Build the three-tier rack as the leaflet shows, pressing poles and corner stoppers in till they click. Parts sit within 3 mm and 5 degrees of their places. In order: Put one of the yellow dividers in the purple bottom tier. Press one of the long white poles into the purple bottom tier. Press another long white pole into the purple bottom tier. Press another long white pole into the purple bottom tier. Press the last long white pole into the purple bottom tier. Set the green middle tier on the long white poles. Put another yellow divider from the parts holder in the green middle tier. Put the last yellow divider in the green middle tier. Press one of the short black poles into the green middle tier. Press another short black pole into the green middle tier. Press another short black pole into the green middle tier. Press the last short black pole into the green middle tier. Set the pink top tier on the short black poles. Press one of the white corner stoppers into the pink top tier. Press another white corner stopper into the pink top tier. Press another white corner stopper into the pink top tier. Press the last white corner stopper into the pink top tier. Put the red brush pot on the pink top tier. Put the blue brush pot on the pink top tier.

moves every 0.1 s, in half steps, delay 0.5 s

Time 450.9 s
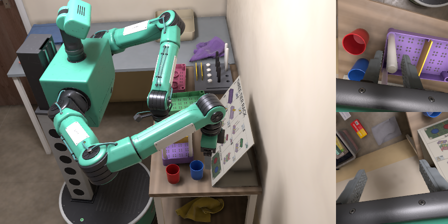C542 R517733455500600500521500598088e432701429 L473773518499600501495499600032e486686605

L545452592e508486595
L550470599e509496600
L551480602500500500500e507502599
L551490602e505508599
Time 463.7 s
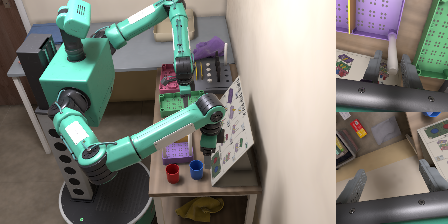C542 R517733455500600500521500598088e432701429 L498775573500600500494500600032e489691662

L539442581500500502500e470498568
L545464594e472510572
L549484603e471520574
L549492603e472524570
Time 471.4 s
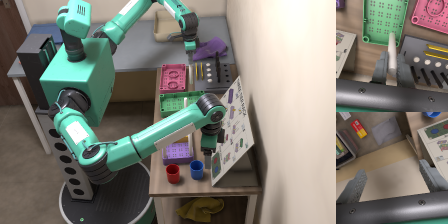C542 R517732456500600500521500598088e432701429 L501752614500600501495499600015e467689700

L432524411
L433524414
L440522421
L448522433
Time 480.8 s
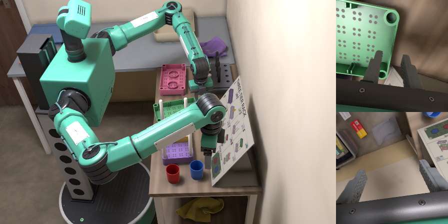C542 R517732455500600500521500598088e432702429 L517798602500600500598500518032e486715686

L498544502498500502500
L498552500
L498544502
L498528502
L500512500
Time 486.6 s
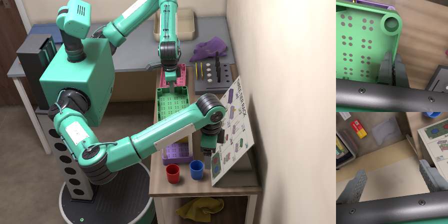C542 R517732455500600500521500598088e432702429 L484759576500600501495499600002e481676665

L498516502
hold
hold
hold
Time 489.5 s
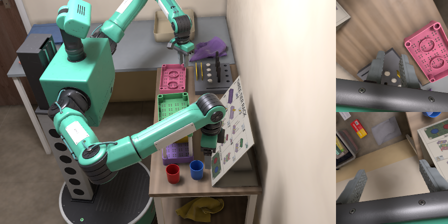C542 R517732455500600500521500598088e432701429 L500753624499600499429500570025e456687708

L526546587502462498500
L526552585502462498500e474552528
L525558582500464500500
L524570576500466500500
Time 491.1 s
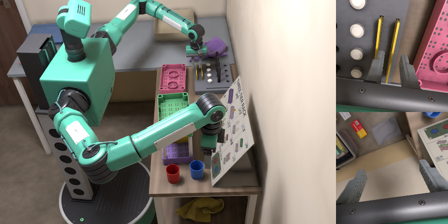C542 R517732456500600500521500598088e432701429 L516796673499600500400499501025e443719726

L496530499
L496536499
L496530499
L498518500
L498508498
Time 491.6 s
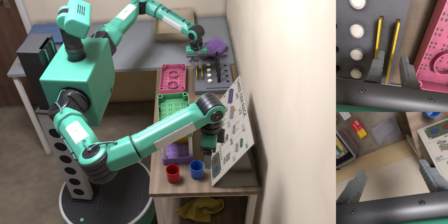C542 R517732456500600500521500598088e432701429 L516797672499600500400499502025e443719726

hold
L498498500
L498496500500500500474
hold
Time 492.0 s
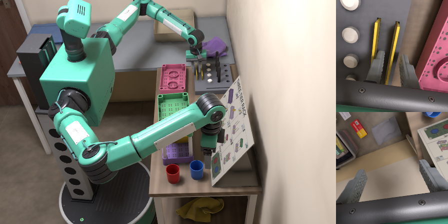C542 R517732456500600500521500598088e432701429 L516803672499600500400499502025e444720726

L498498500
hold
hold
hold
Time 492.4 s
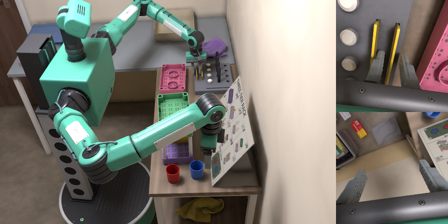C542 R517732456500600500521500598088e432701429 L516804672499600500400499502025e444721726

L498482500
L498460500500502500500
L497428493500504500500
L493406484500506500500
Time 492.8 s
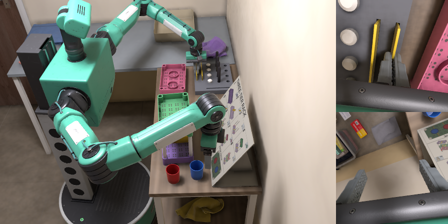C542 R517732456500600500521500598088e432701429 L516804672499600500400499502003e444721726

L488398465502512500500
L484402444500518500500
L480416425500522500500e533464478
L476430412500526502500e542458472
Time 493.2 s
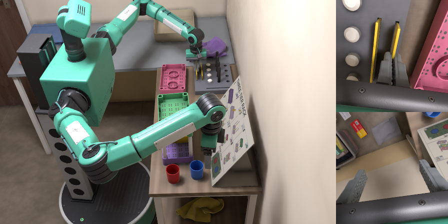C542 R517732456500600500521500598088e432701429 L516797672499600500400499503003e443720726

L474442403500530502500
L473450399500532500500
L471456397500534500500
L472460395500534500500e559458448
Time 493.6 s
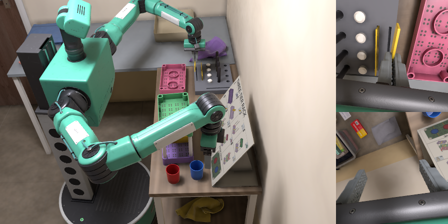C542 R517732456500600500521500598088e432701429 L513777661500600500401500514003e444715725

L472462393498534502500e561456441
L472462395498532502500e559458436
L474460395498532500500e558460432
L472460395500534500500e557460426
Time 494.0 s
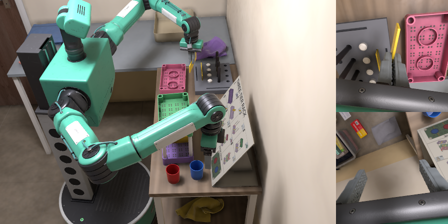C542 R517732456500600500521500598088e432701429 L508766641499600501407499536003e455707717

L472462395500534500500e554462421
L472464395498534500500e551466416
L472466395498534500500e547468414
L472466395498534500500e544468409
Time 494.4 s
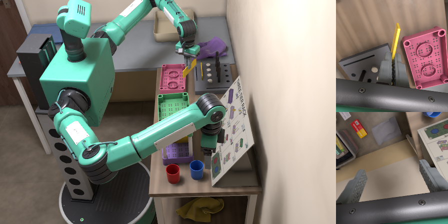C542 R517732456500600500521500598088e432701429 L502759619499600501418499557003e467698705

L472468395500534502500
L472468395500534502500
L472472393498534500500
L472474393498536500500
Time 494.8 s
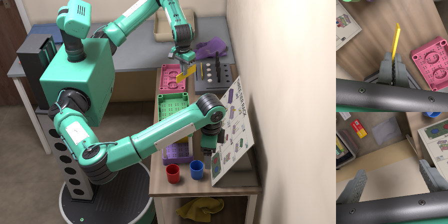C542 R517732455500600500521500598088e432702429 L497751597499600501435499576003e477690688

L470478392498536500500e523486394
L470482392498534500500e517488393
L470488392498534500500e513494392
L471500397498532500500
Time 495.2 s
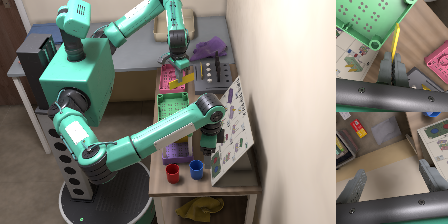C542 R517733455500600500521500598088e432701429 L491745574499600501455498589003e485685667

L476520412498526500500
L482536433498520500500
L489538463498512500500
L494528487498506500500
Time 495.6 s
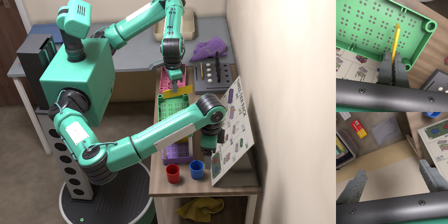C542 R517733455500600500521500598088e432701429 L486742551498600501479499598003e489682644

L498514500
hold
hold
hold
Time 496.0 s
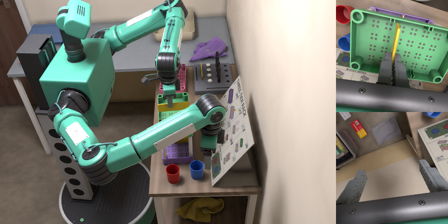C542 R517733455500600500521500598088e432701429 L482748536498600501494499600003e490686629

L499504504
L501512506
L501518506
L499516504500500498500
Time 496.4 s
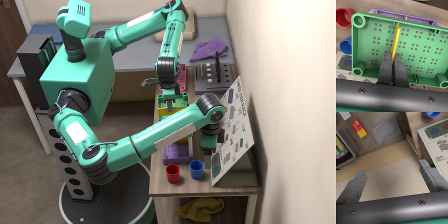C542 R517732455500600500521500598088e432701429 L482750536498600500495500600003e491687629

L500510502
L498504502
hold
L498500502
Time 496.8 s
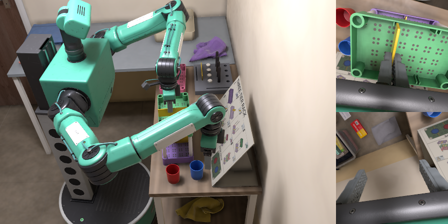C542 R517733455500600500521500598088e432701429 L482752536498600500495500600003e492688629

L498502502
L498502500
hold
L498500498500500500500
hold
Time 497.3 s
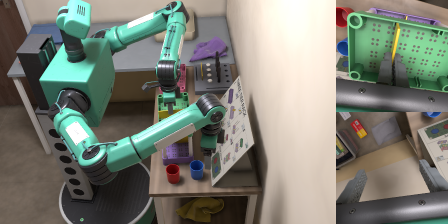C542 R517732455500600500521500598088e432701429 L482754536499600500495500600003e492689629

hold
L498500502
hold
L497500504
L499500506
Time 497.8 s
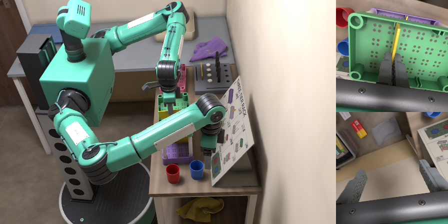C542 R517733455500600500521500598088e432701429 L482754535499600501495499600003e492689628

hold
L499500504
hold
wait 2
L497500504
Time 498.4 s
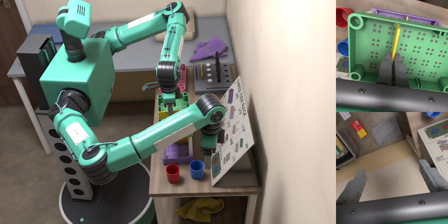C542 R517733455500600500521500598088e432701429 L482754536499600500495500600003e492689628

L498506502
L498510502
L498510502
L497510504
L497510504
L498510502
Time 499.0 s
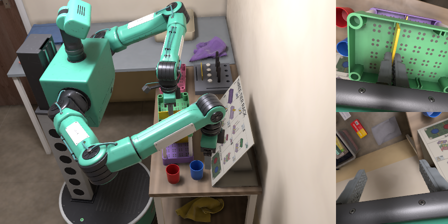C542 R517732455500600500521500598088e432701429 L482755536499600500495500600003e492689628

L500510502
L500510502
L497510504
L497510504
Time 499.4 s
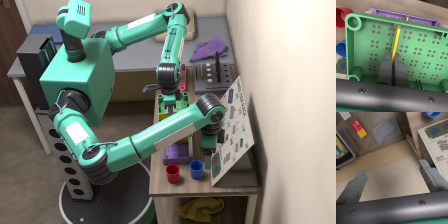C542 R517733455500600500521500598088e432701429 L482757536499600500495500600003e493691628

L498508502
L500504502
L498498502
hold
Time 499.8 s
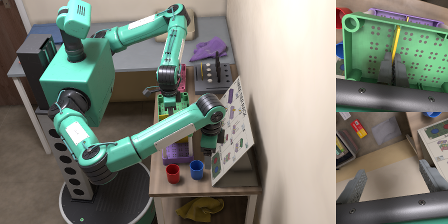C542 R517733455500600500521500598088e432701429 L482760536499600500495500600003e493692628

hold
hold
hold
L499498504
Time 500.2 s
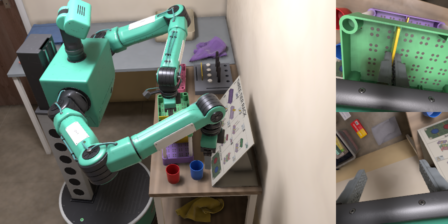C542 R517732455500600500521500598088e432701429 L482761536499600500495500600003e493693628

L499498504500500500523
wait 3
L498498502
L498484502
L497466504500498500500
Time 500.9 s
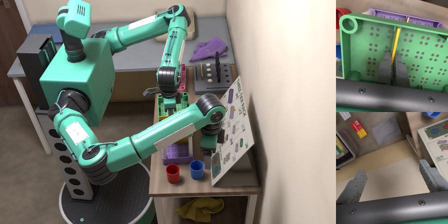C542 R517733455500600500521500598088e432701429 L482761536499600500495500600025e493693628

L503442517500494500500
L507424536500488500500
L516430566500480500500
L525452592500474500500e488476591
L530478608500470500500e488488606
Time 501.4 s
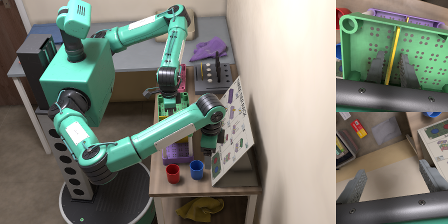C542 R517733455500600500521500598088e432701429 L482759536499600500495499600026e493691628

L531492612500466500500e485498607
L531502614500464500500e483510609
L531508612500464500500e477512606
L531514612502466500500e474518601
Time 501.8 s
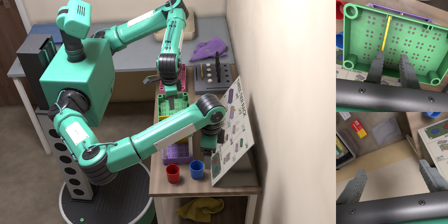C542 R517733455500600500521500598088e432701429 L485746545499600500485499599026e490685641

L531518612502466500500e471522596
L531520612502466500500e467526595
L531522612500464500500e464530593
L531524612500464500500e458530588
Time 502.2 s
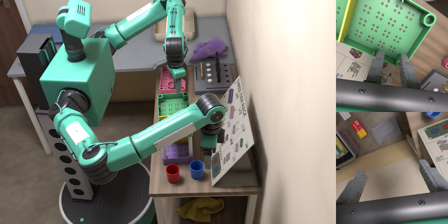C542 R517733455500600500521500598088e432701429 L492745568499600500461500592026e486686664

L531528610500466500500e455530583
L529528610502466500500
L529528610502466500500
L530530608502466500500
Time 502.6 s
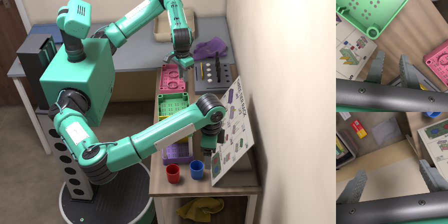C542 R517732455500600500521500598088e432702429 L500750594499600500437499578026e479691685

L530532608502466498500
L530530608500466498500e451532554
L530530608500466498500e450528549
L530532608500466500500e455532542
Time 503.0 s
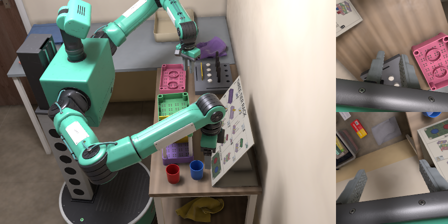C542 R517732455500600500521500598088e432702429 L505755613498600500421499562026e469698702

L530536606502468500500e463532533
L529544603502468500500e463532532
L528550597502470498500e468532526
L524564586500474498500e476532520
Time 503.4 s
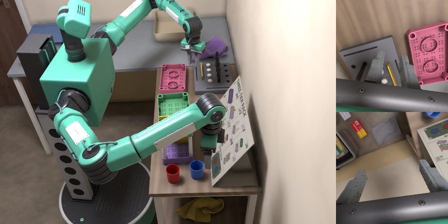C542 R517732456500600500521500598088e432702429 L512762636499600500409499541026e458705714

L520578575500476498500e483524513
L514586554502482498500e495520505
L510582533502490498500
L503564515500496500500
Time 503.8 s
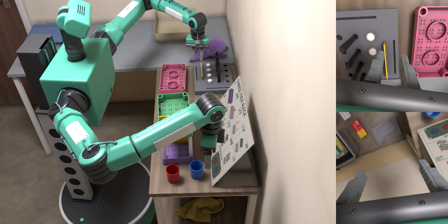C542 R517732456500600500521500598088e432701429 L519770657498600500402498518026e450712722

L499542504500498500500
L498520500
hold
hold
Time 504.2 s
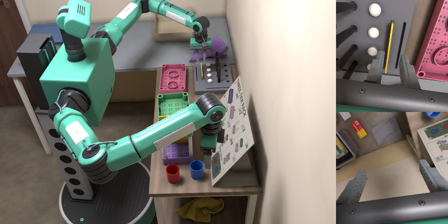C542 R517732456500600500521500598088e432702429 L523787671499600500400499503026e447717724

hold
hold
L498508500
L498518500
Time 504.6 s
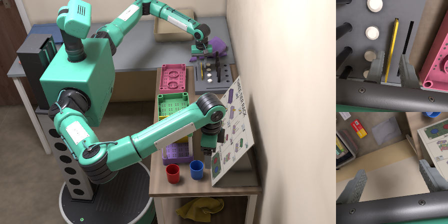C542 R517732456500600500521500598088e432702429 L523795672499600500400499502026e448719723

L498532500
L498536500
L498532500
L498520498
hold
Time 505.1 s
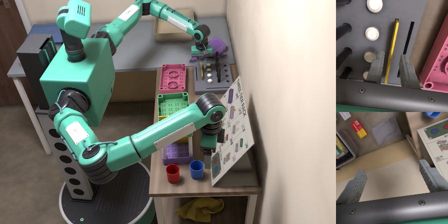C542 R517732456500600500521500598088e432702429 L523797672499600500400499502026e448719723

hold
hold
L498498500500500498474
hold
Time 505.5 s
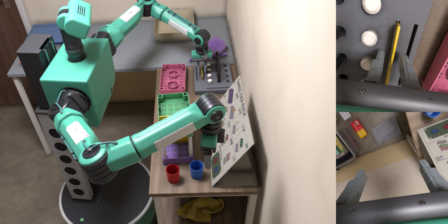C542 R517732456500600500521500598088e432702429 L523804672499600500400499502026e450721723

hold
hold
hold
hold
L498482502
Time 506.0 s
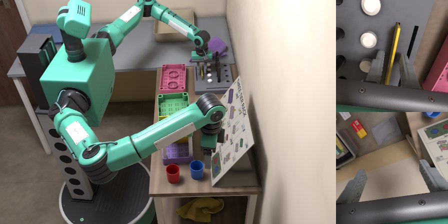C542 R517732456500600500521500598088e432702429 L523804672499600500400499502009e450721723

L498462500
L495432493498502500500
L492410486500506500500e494474501
L487398471500512500500
L481402453500518502500
L474414436500522502500
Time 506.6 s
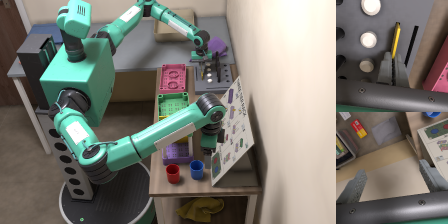C542 R517732456500600500521500598088e432702429 L523802672500600500400500502003e449720723

L472426423500528500500
L468436414500532500500e534466474
L465444410500534500500e536462470
L464452405500534500500
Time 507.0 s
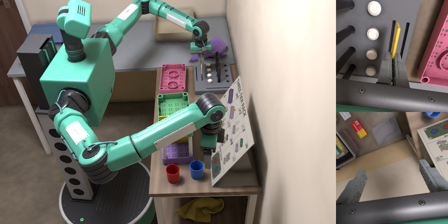C542 R517732456500600500521500598088e432702429 L522784668500600500400500508003e447716723

L464458403500536500500
L464464401500536502500
L463468399500538502500e553464447
L463470399500538500500e552462443
